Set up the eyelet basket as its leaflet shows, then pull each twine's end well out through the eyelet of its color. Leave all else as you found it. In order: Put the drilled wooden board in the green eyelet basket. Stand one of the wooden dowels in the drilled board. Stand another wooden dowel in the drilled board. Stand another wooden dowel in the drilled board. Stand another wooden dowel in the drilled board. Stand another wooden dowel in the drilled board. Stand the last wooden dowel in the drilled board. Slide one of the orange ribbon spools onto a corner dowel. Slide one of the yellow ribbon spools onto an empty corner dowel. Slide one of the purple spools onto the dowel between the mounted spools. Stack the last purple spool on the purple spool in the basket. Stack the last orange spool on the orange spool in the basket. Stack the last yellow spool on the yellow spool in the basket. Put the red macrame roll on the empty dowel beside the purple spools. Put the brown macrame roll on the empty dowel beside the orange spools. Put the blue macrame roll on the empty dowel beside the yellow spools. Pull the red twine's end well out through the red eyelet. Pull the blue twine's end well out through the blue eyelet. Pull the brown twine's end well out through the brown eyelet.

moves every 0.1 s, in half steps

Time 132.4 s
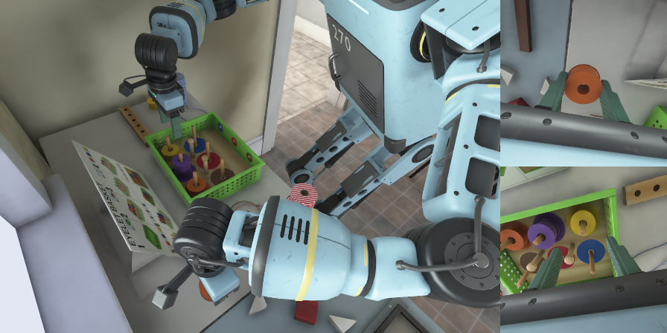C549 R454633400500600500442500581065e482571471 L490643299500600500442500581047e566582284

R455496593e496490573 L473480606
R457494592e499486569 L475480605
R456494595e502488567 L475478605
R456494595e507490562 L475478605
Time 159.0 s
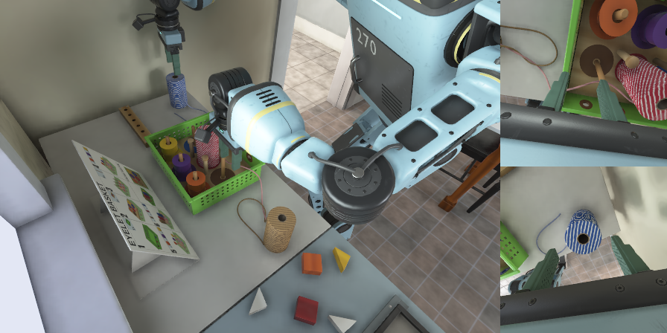C549 R446627467500600500457500591077e507564514 L497636372501600500441500581042e545582311

hold
L500500500
L500500500500500500464
hold
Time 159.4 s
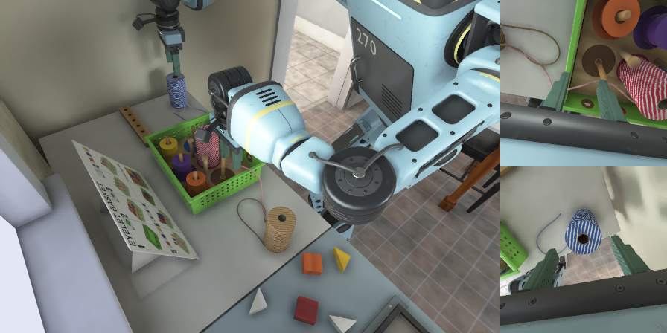C549 R446627467500600500457500590077e507564514 L497635371501600499441501581034e545582311

hold
hold
hold
hold
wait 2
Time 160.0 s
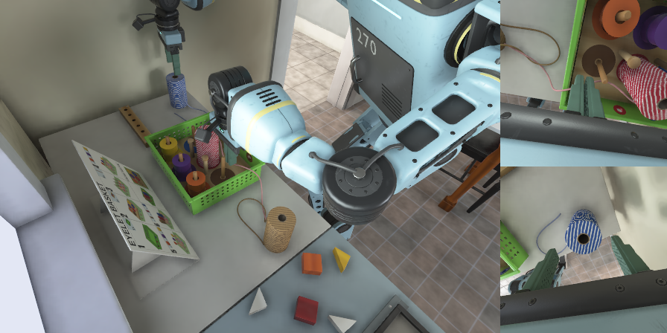C549 R446627467500600500457500590077e507564514 L497635371501600499441501581003e545582311

L500520500
L500540500
L501554502e506516506
L502556504
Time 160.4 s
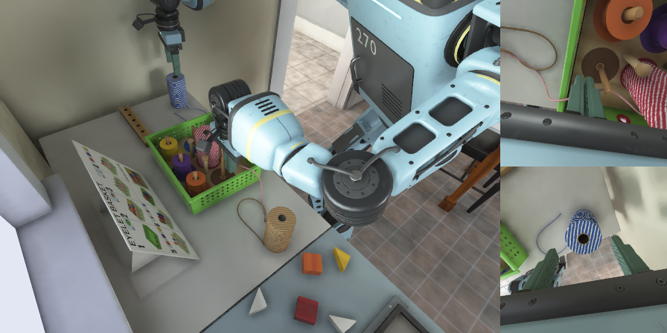C549 R446627467500600500457500590077e507564514 L497644371501600499441501581003e546584312

L509540513
L521520525
L524506535
L522500540
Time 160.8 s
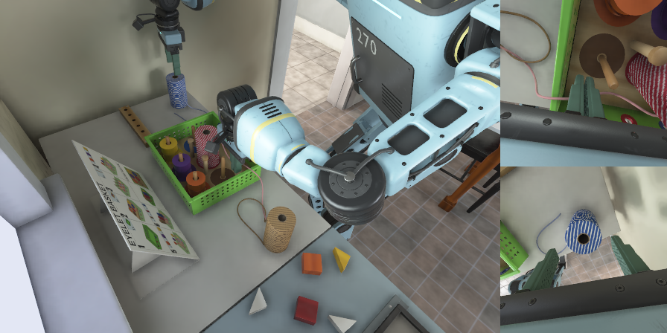C549 R446627467500600500457500590077e507564514 L501648377501600499441501581003e546588315

L517498543
L511490542
L504460520
L498430492500500500540
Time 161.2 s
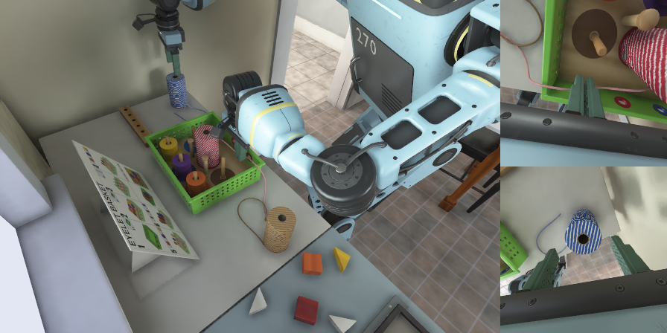C549 R446627467500600500457500590077e507564514 L503642383501600499441501581003e544588319

L506432465500494500540e502466462
L521450446500490500540e518474445
L532468426500484500540e537486430
L543484411502480499540e555492420
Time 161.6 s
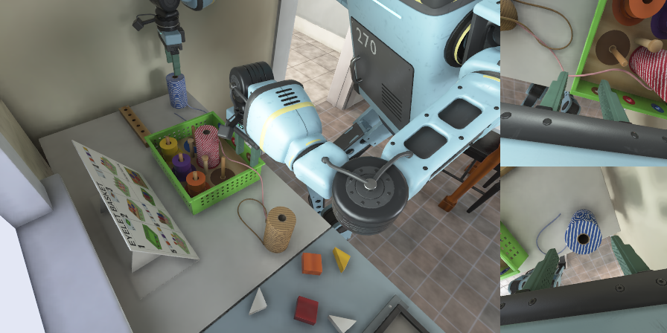C549 R446628467500600500457500590077e507564514 L508632370501600500433501574053e548583307

L544488405500478500532e565490419
L547488406499478498500e568486424
L547488406499478498500e573482429
L547488406500478500500e579478432
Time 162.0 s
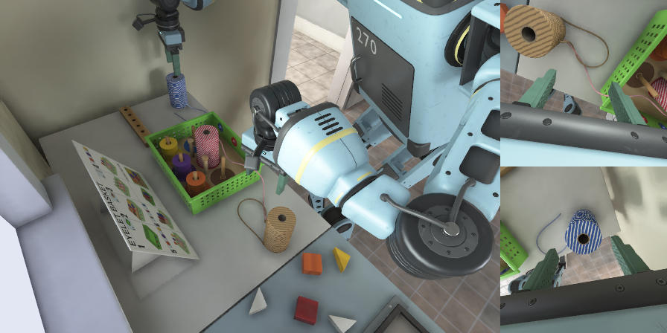C549 R446627467500600500457500590077e507564514 L518630349501600500422501562078e564580290

L545488407500478500500
L544488413499480498500
L534490432499484498500
L523494454500488500500
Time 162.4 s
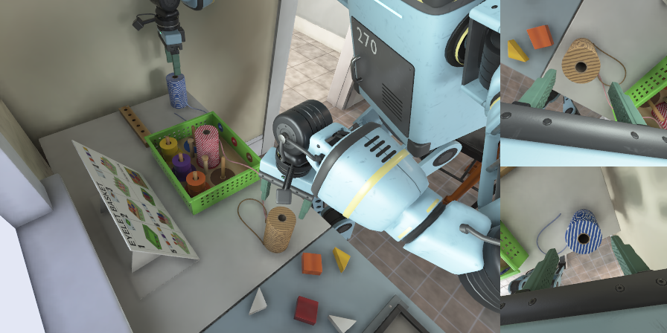C549 R446627467500600500457500590077e507564514 L527627332501600500414501550078e581574278

L513498477
hold
hold
hold
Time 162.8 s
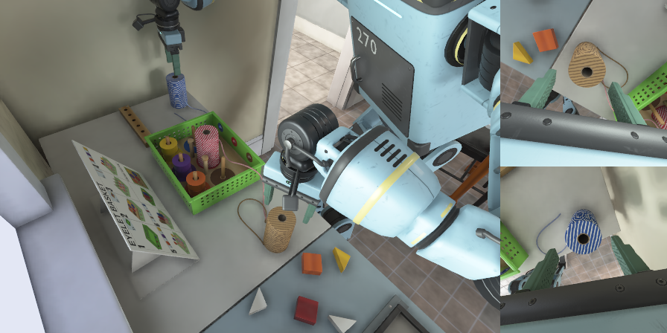C549 R446627467500600500457500590077e507564514 L528627330501600500413501549078e584573277

hold
hold
L489500513500506500500
L477498529500514500500
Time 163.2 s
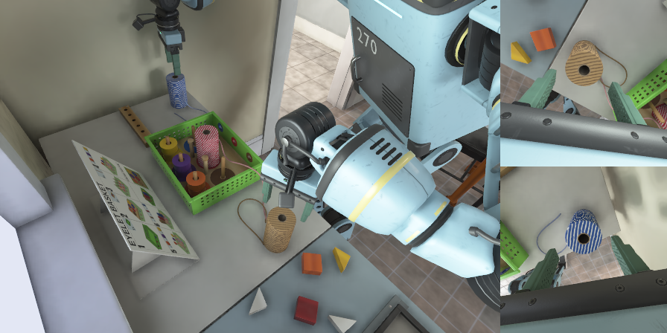C549 R446627467500600500457500590077e507564514 L526627332501600500415501552078e582574277

L462498548500522500500
L452496562500530500500e426512540
L447496570500534500500e419508548
L445496571500534500500e422508554
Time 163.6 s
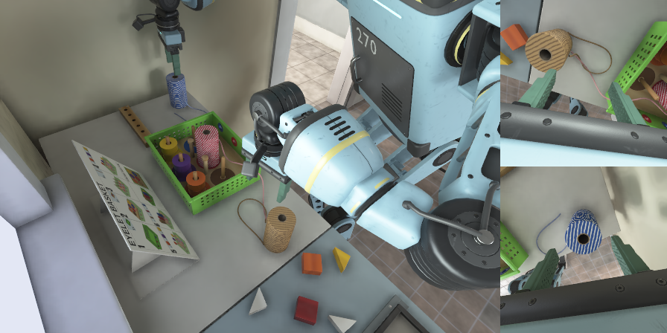C549 R446627467500600500457500590077e507564514 L516626346501600500429501570078e567576286

L445496571500534500500e427506558
L443496572500534500500e429502561
L444496573500534500500e432498564
L446496573500534500500
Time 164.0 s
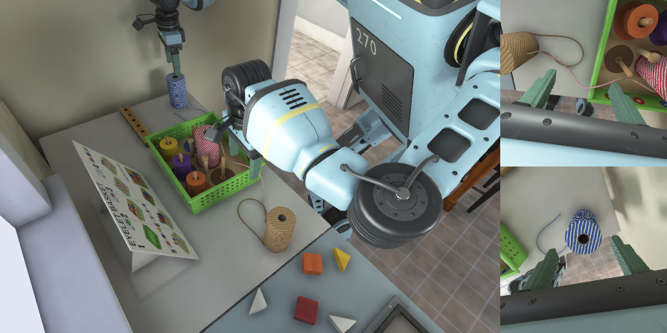C549 R446627467500600500457500590077e507564514 L503625362502600499450501586078e551577299

L445494571500534500500
L443496572501534502500
L443496572501534502500
L446496573500534500500
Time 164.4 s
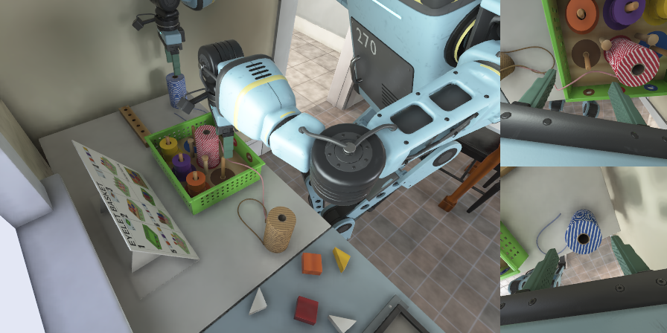C549 R446627467500600500457500590077e507564514 L491624378501600499474501597078e539575315

L446496573500534500500
L449496566501532502500
L460496551501526502500
L473498535500518500500e484482543
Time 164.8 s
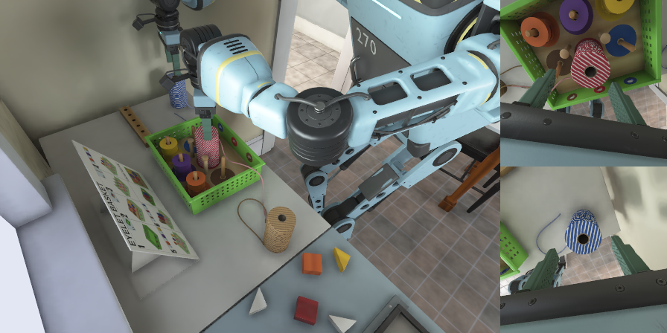C549 R446627467500600500457500590077e507564514 L481624391501600499496501600078e532572332

L486498517
hold
hold
hold
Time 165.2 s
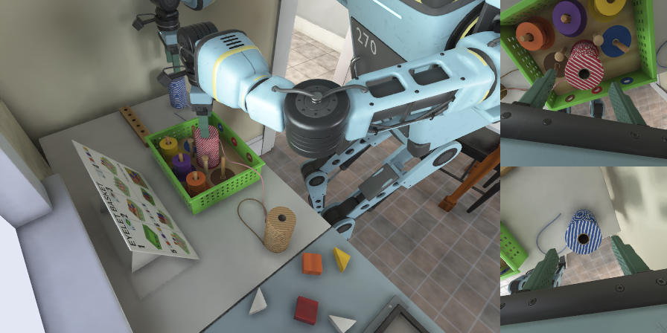C549 R446627467500600500457500590077e507564514 L480623392501600499498501600078e531570335

L498518501
L497534499
L497544499
L500546500
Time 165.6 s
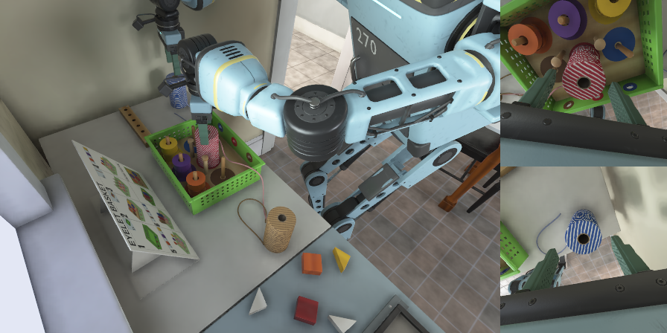C549 R446627467500600500457500590077e507564514 L479631392501600499498501600078e532573336

L501544502
L500534500
L500520500
hold
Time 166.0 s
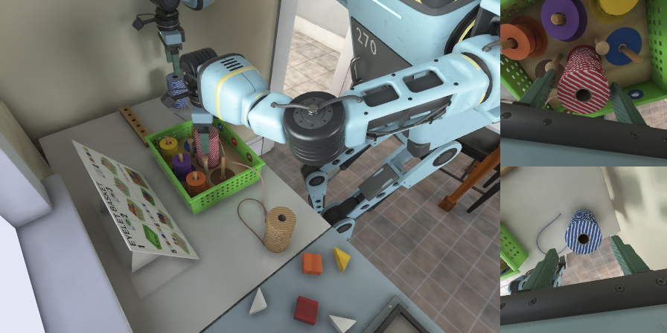C549 R446627467500600500457500590077e507564514 L479637392501600499498501600078e533577337

hold
L500498500500500500495
hold
L500500500500500500495
L500500500500500500495
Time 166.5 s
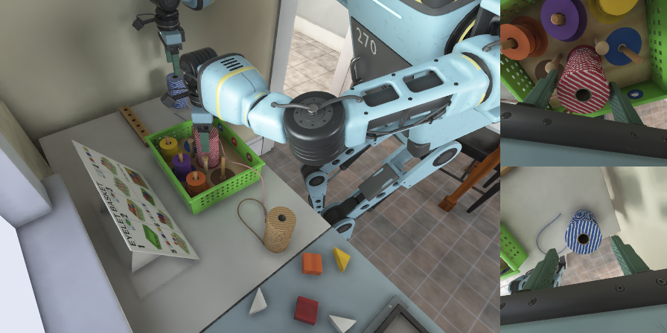C549 R446627467500600500457500590077e507564514 L479637392501600499498501600072e533577337

hold
L500500500500500500495
hold
L500500500500500500495
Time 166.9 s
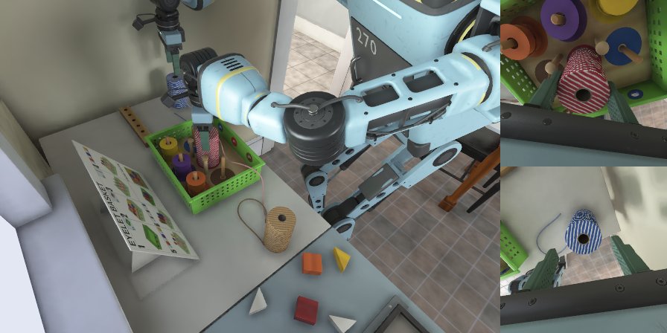C549 R446627467500600500457500590077e507564514 L479637392501600499498501600063e533577337

hold
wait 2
L500500500500494500500
L500500500500486500500
L500500500500478500500
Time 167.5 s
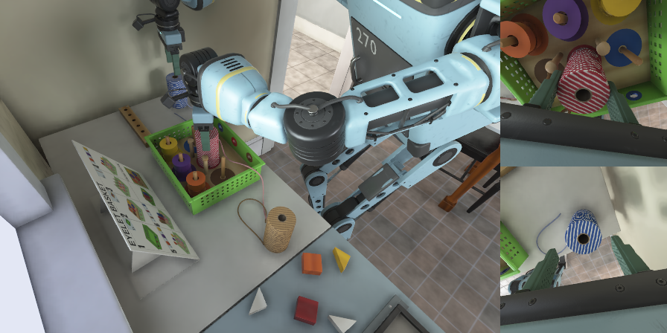C549 R446627467500600500457500590077e507564514 L479637392501600499493501600063e533577337

L500500500501470502500
L500500500500466500500
L498500501500466500500
L497500499501466502500e499498498
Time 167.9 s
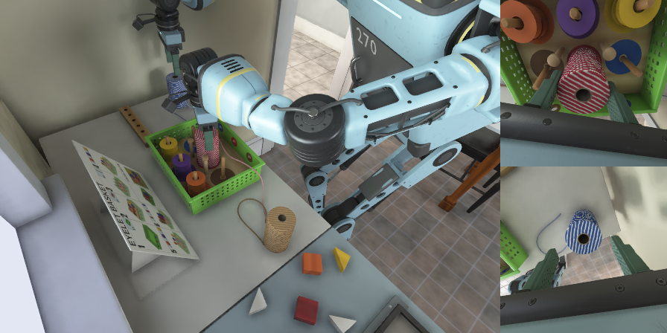C549 R446627467500600500457500590077e507564514 L479637392501600499469501595063e533579338

L499500498500468500500
L500500500500474500500
L501500502500482500500
hold
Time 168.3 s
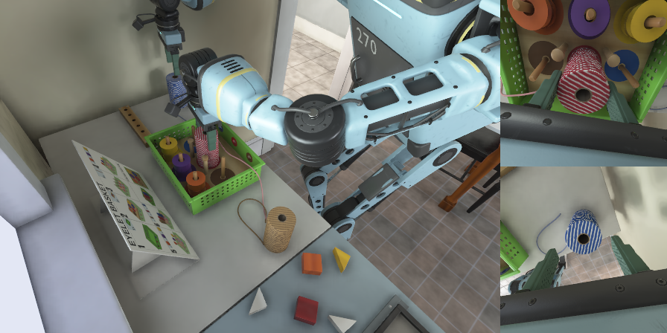C549 R446627467500600500457500590077e507564514 L479637392501600499451501587063e533578337

hold
L499500498500500500510
hold
hold
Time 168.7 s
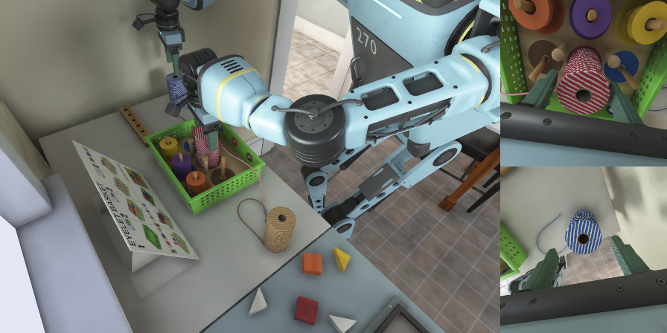C549 R446627467500600500457500590077e507564514 L479637392501600500450501586073e533579337

hold
L500496500
L501482502
L501466502
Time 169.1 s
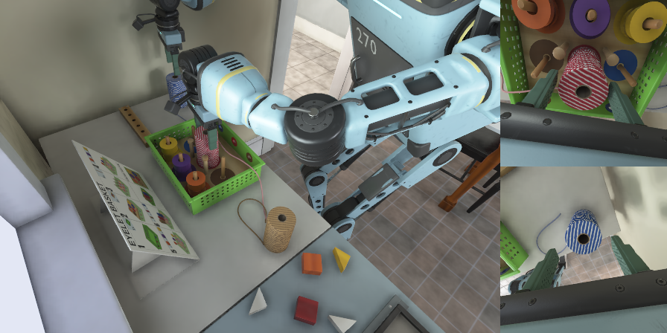C549 R446627467500600500457500590077e507564514 L479634392501600499450501587073e533578337

L503452496500506500500
L507448492500512500461
L513466486500522500500
L516492480500530500500
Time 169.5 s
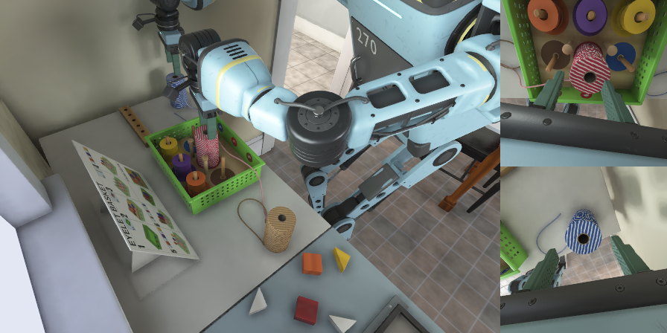C549 R446627467500600500457500590077e507564514 L481626390501600499461501592048e533574333

L515502478500534500500
L517502477500534500500
L518502479500534500500
L518504479500534500500e507494471
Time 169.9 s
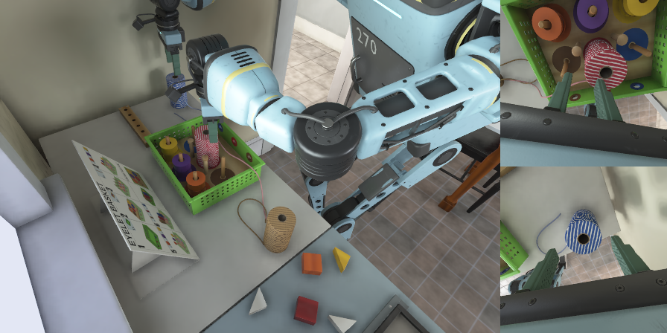C549 R446627467500600500457500590077e507564514 L485626385500600499487501599034e535575327

L517502477499532498500
L517500477499532498500
L518502479500534500500
L517504477500534500500
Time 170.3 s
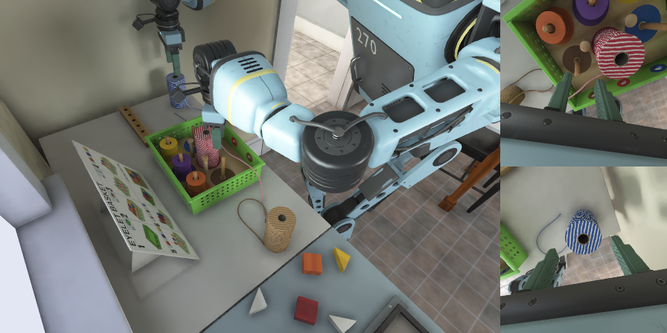C549 R446627467500600500457500590077e507564514 L489627380500600499513501599034e537574320

L515510481500530500500
L512518484500524500500
L509528491499514498500
L503532496
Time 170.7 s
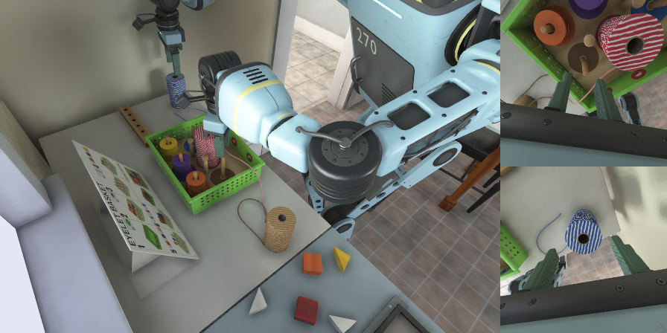C549 R446627467500600500457500590077e507564514 L491632377501600498527501596034e539575317

L500522500500500500500
hold
hold
L500514500
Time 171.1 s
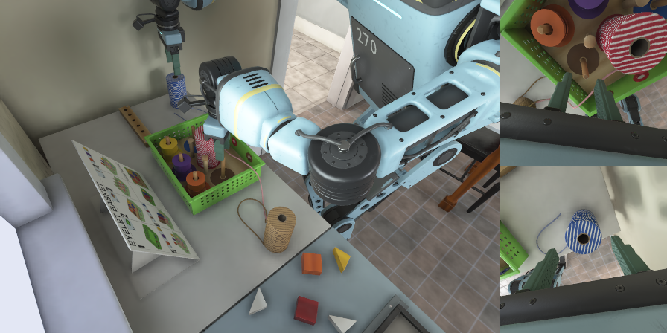C549 R446627467500600500457500590077e507564514 L491634377500600499527501596034e539577317

L500530500
L500538500
L499538498
L499534498e504508503
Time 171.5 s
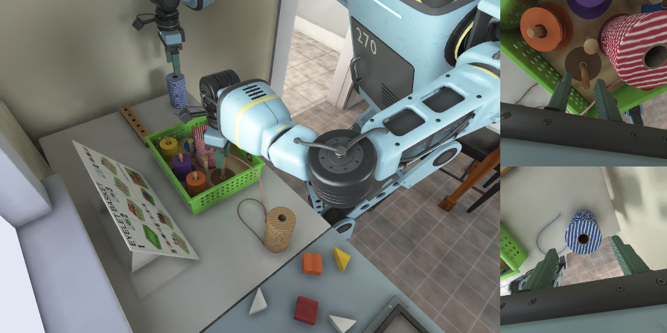C549 R446627467500600500457500590077e507564514 L491642377500600499527501596034e540580318

L499530498
L499516498
L502506499
hold
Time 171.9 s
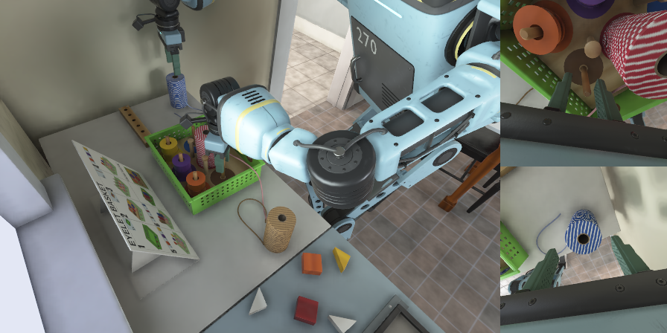C549 R446627467500600500457500590077e507564514 L491645376500600499527501596034e541581318

L500500500500500500466
hold
hold
hold
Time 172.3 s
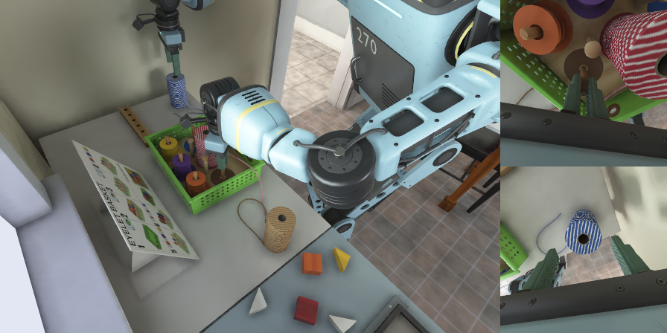C549 R446627467500600500457500590077e507564514 L491645376500600498527501596009e541581318

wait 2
L500498500
L500492500
L500486500
L500486500
